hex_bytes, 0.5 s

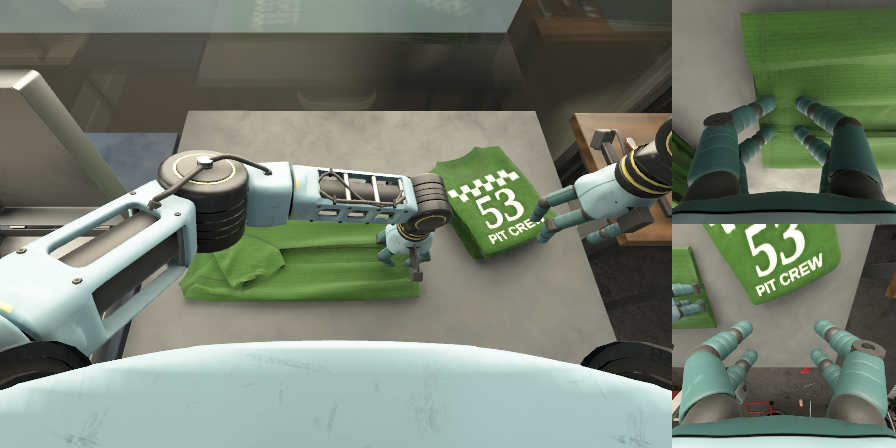R 362 459 217, -1 100 0, 100 1 0, 64, tips 18 -40 131, 19 39 131, -19 39 131, -19 -40 131. L 134 641 239, 0 100 0, -100 0 0, 19, tips 19 19 131, 19 -17 130, -19 -18 130, -19 19 130. Base. Head 0 64. Camera 659, 0 90 43, 100 0 0

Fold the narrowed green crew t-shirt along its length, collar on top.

8008008008008008006D8800800800800800800800800800800800800800800800800800800FFF7FC6E479B80098476280098F761800674762800800800800800
